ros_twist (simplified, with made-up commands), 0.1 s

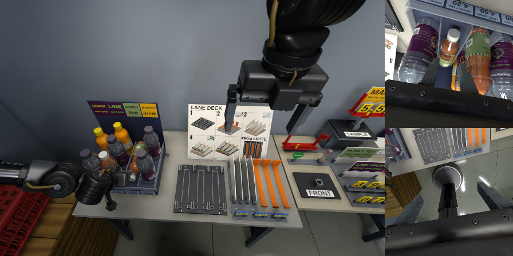R 370 -113 537, 0 0 -100, 0 -100 0, 110. L 468 298 137, 64 0 -77, 0 100 0, 38. Camera 130 5 782, 68 3 -73, 5 -100 0

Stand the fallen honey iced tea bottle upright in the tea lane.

right_twist: {linear: {x: 0.000, y: 0.000, z: 0.000}, angular: {x: 0.00, y: 0.00, z: 0.00}}
right_gripper: {position: 0.110}
left_twist: {linear: {x: 0.035, y: 0.007, z: -0.178}, angular: {x: -0.05, y: -0.25, z: 0.02}}
left_gripper: {position: 0.038}
